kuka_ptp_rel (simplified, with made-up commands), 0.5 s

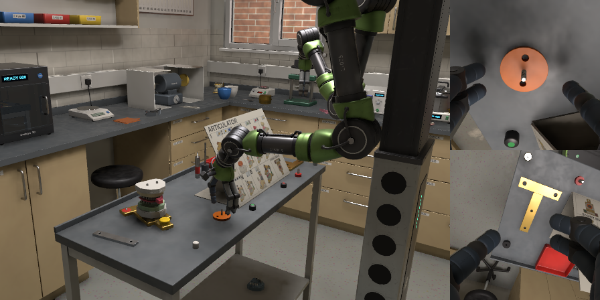R joints 32 5 133 -21 -102 -158, 388 -458 333, 0 0 -100, -42 91 0, 48, tips 0 -33 145, 12 32 147, -12 32 146. L joints 2 -23 108 19 -49 149, 367 204 46, -1 0 -100, 93 -36 -1, 76, tips 0 47 145, 12 -46 146, -12 -46 147. Torso joints 837. Base. Camera -280 1204 590, 52 -81 -29, -84 -54 2

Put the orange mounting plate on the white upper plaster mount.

R: GRIP(48.8)
L: PTP_REL {A1 -0.05, A2 0.88, A3 -4.28, A4 1.10, A5 3.21, A6 -1.58}
L: GRIP(57.4)
L: SET_thumb({thumb_x 0.0, thumb_y -7.4, thumb_z 0.0})
L: SET_index({index_x 0.0, index_y 6.8, index_z 0.0})
L: SET_middle({middle_x 0.0, middle_y 6.8, middle_z 0.0})
